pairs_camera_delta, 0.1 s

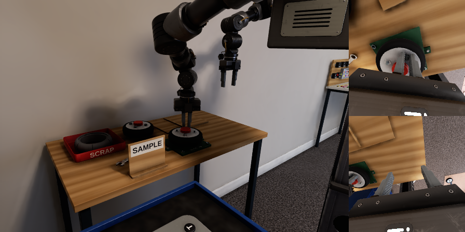R 278 -165 1145, -1 95 30, 80 -17 57, 70. L 53 42 991, -1 95 30, 100 -2 10, 13. Base. Camera 1255, 1 -95 -30

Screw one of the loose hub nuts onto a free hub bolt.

R: position x=+0 y=+0 z=+0 | L: position x=+1 y=+0 z=-1 rotation rx=-0.3 ry=+29.2 rz=+9.3 grip=-3 | base forward=+0 left=+0 turn_left=+0.0
